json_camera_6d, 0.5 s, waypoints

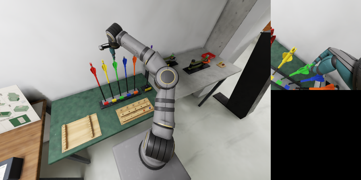R -143 -216 677, 0 64 77, -33 -72 60, 0, tips 13 29 105, 13 47 106, 5 37 59. Base. Camera 824, 0 -65 -76
{"arm": {"position": [-0.143, -0.216, 0.677], "rotation": [-0.943, 0.252, -0.217, -0.333, -0.724, 0.604], "gripper": 0.000, "thumb": [0.013, 0.029, 0.105], "index": [0.013, 0.047, 0.106], "middle": [0.005, 0.037, 0.059]}, "base": [0.000, 0.000, 0.000]}

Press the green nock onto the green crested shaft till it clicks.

{"arm": {"position": [-0.138, -0.212, 0.676], "rotation": [-0.928, 0.284, -0.243, -0.374, -0.712, 0.594], "gripper": 0.000, "thumb": [0.014, 0.033, 0.104], "index": [0.014, 0.043, 0.104], "middle": [0.005, 0.036, 0.060]}, "base": [0.000, 0.000, 0.000]}
